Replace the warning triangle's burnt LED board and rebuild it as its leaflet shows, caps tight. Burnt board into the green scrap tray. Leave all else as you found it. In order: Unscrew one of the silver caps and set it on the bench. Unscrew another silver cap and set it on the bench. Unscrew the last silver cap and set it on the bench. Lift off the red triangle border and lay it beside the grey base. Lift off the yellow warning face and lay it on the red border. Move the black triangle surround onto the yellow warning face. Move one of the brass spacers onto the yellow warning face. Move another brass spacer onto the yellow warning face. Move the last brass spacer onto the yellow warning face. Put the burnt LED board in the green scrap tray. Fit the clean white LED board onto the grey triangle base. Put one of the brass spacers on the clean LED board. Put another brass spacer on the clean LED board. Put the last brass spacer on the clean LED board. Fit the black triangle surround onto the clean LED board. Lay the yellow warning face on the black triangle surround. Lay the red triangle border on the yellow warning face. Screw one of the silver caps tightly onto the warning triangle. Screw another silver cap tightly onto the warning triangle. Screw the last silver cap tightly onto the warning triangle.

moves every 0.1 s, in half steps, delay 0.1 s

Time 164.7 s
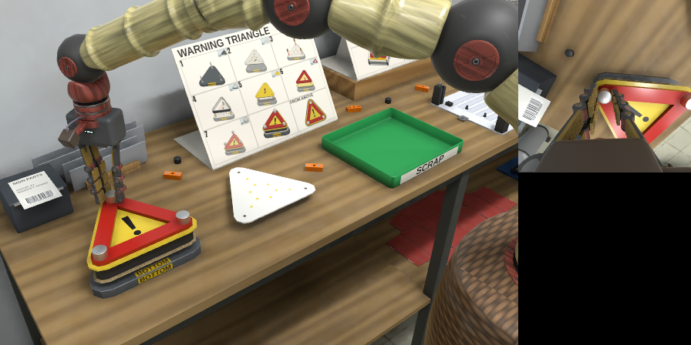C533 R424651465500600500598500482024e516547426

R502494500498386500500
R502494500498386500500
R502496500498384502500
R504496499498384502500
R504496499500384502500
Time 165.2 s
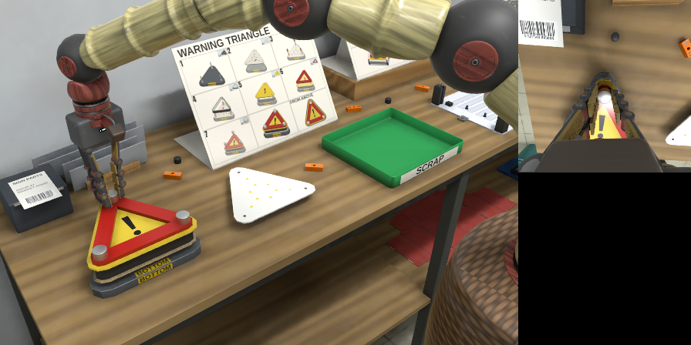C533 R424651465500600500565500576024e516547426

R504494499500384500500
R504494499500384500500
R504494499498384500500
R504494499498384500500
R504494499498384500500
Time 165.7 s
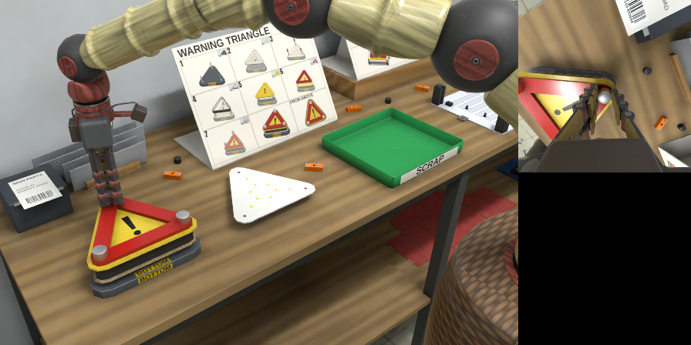C533 R424651465500600500457500590024e516547426

R504494499500384500500
R504494499500384500500
R504494499498384500500
R504494499498384500500
R504494499500386500500
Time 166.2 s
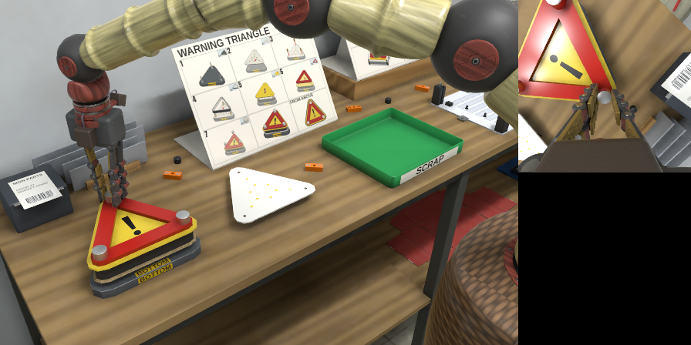C533 R424651465500600500400500508024e516547426

R504494499500386502510
R504494499500384502509
R504494499500398500500
R504496499500476500500
R504496499500562500500
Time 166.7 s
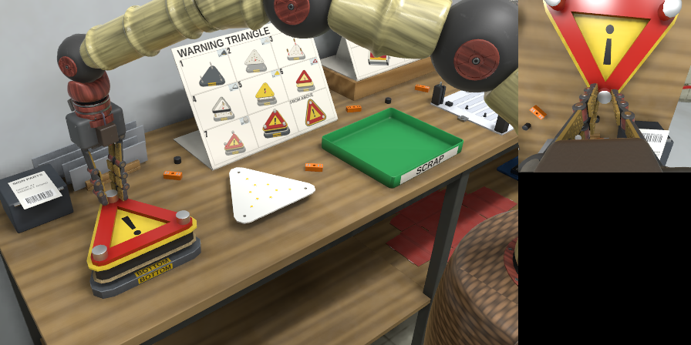C533 R424651465501600500435500424024e516547426

R502496500500608500500
R504496499502616500500
R504496499502616500500
R504496499500616500500
R504496499500616500500
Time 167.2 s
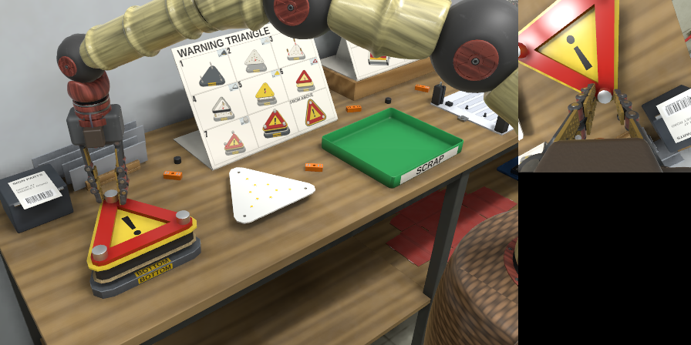C533 R424651465500600500400500498033e516547426

R504496499502616500500
R504496497502616500500
R504494497500616500500
R504496499500614500500
R504496501500614500500
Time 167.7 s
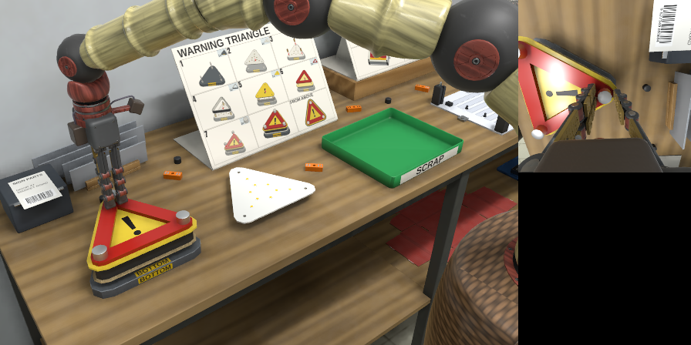C533 R424651464500600500458500591033e516547426

R504496499500616500500
R504494499500616500500
R504496499500616500500
R504496499500616500484
R504496499500616500500
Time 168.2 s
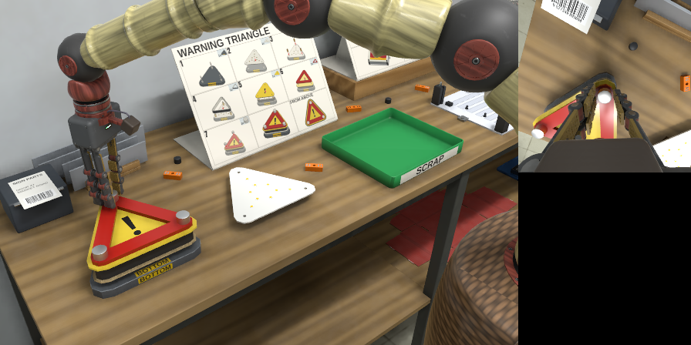C533 R424651465500600500558500582033e516547426

R504496499502608500500
R504496499500568500500
R504496497500526500500
hold
hold
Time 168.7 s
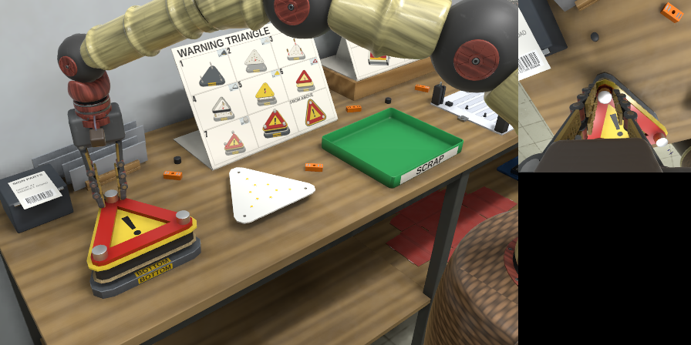C533 R424651465500600500594500533025e516547426

hold
hold
R502494500500454500500
R502494500498408500504
R502494500498386502500
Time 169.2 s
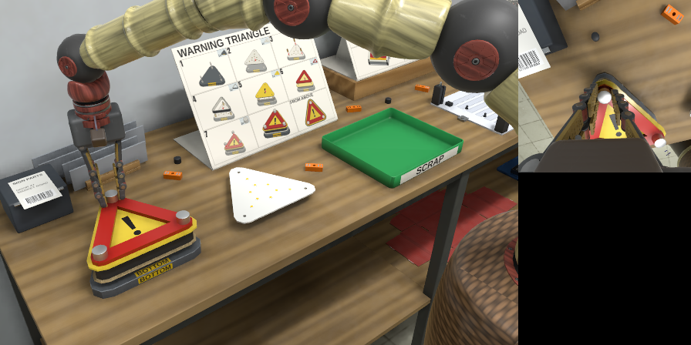C533 R424651465501600500590499544024e516547426

R502494500498384502500
R504494497498384502500
R504494497498384502500
R504494497498384500500
R504494499498384500500
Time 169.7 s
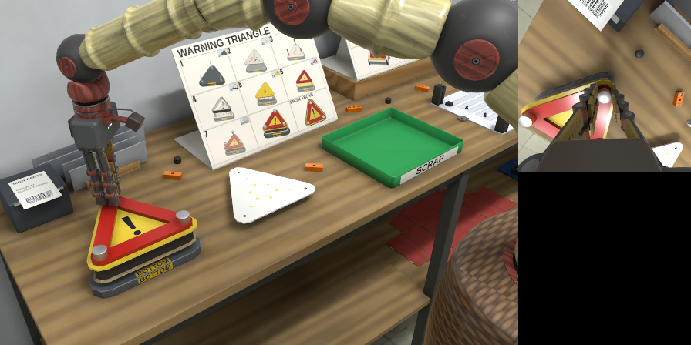C533 R424651465500600501497499600024e516546426

R504494499498384500500
R504494499498384500500
R504494499498384498500
R504494499498384498500
R504496499498386500500
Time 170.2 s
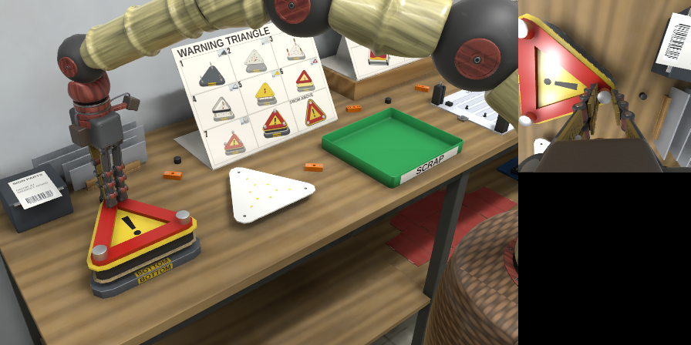C533 R424651465500600501417499556024e516546426

R504498499498386500500
R504494499500384500500
R504494499500384502500
R504492499498384502500
R504492499498392500500
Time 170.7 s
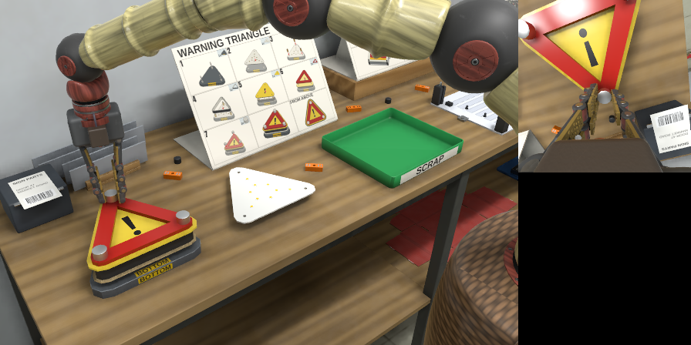C533 R424651465500600500415500448024e516546426

R504494499500430500500
hold
hold
hold
R504480499
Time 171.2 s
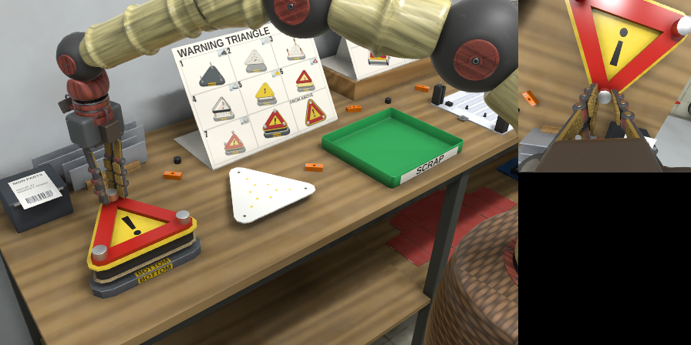C533 R424650465500600500443500418024e516546426

R504464499500508500500
R505458503500530500500
R507468507500556500500
R508482511500582500500
R508492513500600500500
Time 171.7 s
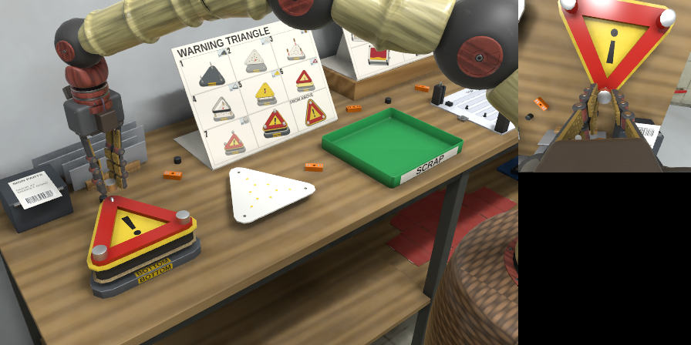C533 R424644465500600500427500432024e517543426

R510498512500606500500
R510496512502608500500
R512494512502608500500
R510494512502608500500
R511496514500608500500
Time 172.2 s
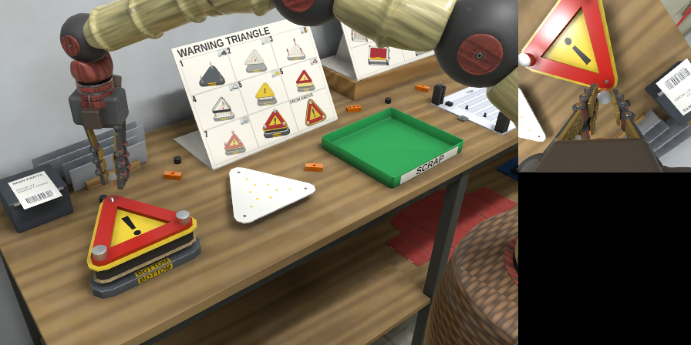C533 R426644469500600500404500528024e519543428

R511496514500608500500
R510496512500608500500
R510494510500610500500
R510496512500610500500
R510496512500608500500
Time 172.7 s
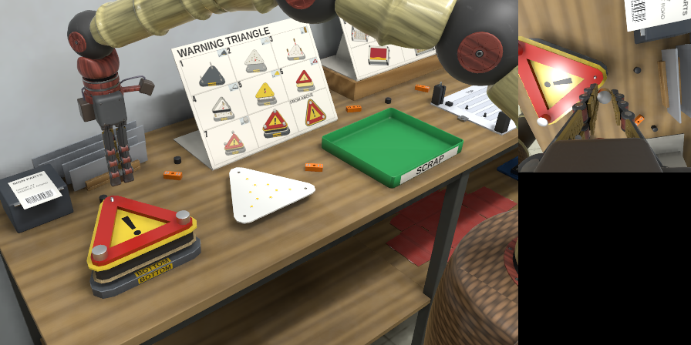C533 R428644472500600500461500592024e519543430

R510496512500608498500
R510496512502608500500
R511496514502608500500
R510494512500608500500
R510494512500610500500
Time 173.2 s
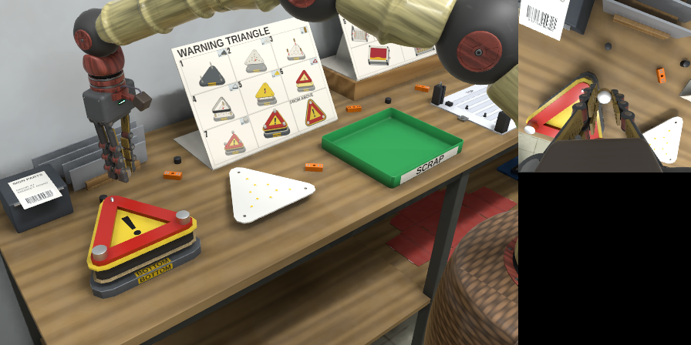C533 R430644476500600500563500577024e520543432

R510496512500610500500
R510496512500608500500
R510498512500606500500
R510510510502596500500
R510530509502580500500
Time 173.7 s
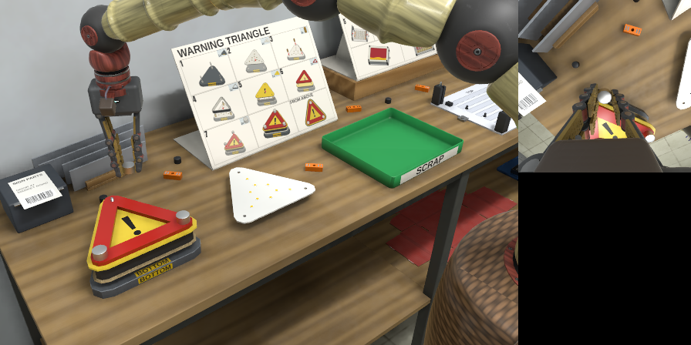C533 R431644479500600499600500500024e521543433

R507564505500550500500
R504590501500522500500
R504596499
R504578499
R504550499
